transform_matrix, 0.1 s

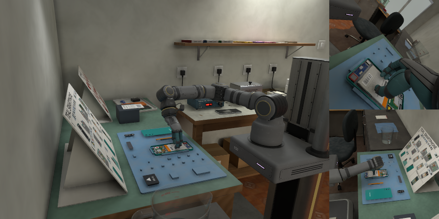R 457 -72 28, 1 2 -100, 2 100 2, 25, tips 13 23 103, 17 59 104, 3 62 105. Base. Camera 804 749 452, -32 -90 -30, -94 33 1
matrix: -1.000 0.017 0.006 0.457 0.018 1.000 0.015 -0.072 -0.006 0.015 -1.000 0.028; gripper: 0.025; thumb: 0.013 0.023 0.103; index: 0.017 0.059 0.104; middle: 0.003 0.062 0.105
base: 0.000 0.000 0.000

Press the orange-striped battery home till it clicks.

matrix: -1.000 0.017 0.006 0.456 0.018 1.000 0.015 -0.072 -0.006 0.015 -1.000 0.024; gripper: 0.040; thumb: 0.013 0.013 0.104; index: 0.018 0.065 0.105; middle: 0.003 0.065 0.105
